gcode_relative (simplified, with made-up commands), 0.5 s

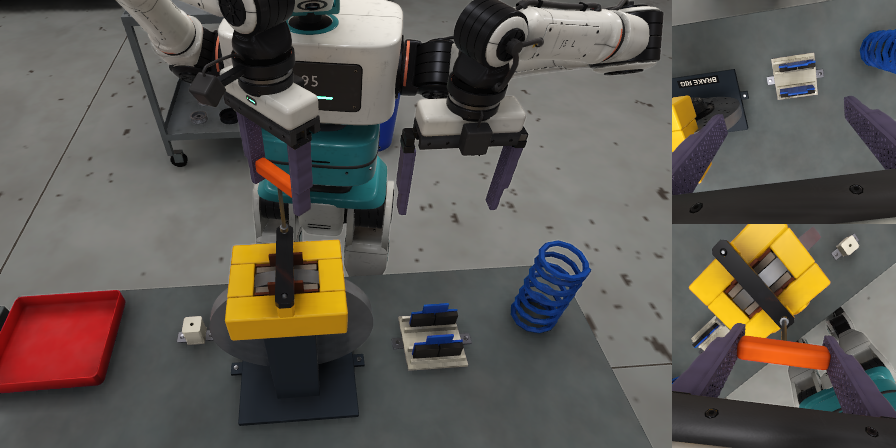R 417 9 1205, 1 0 -100, -62 -79 0, 83. L 368 254 1161, 0 0 -100, -20 98 0, 128. Base. Camera 883 148 1641, -68 -9 -73, -12 99 0

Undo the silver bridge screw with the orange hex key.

T1 G91 G1 X-0.1 Y0.1 Z0.2 A-0.1 B0.2 C58.3 S73.0
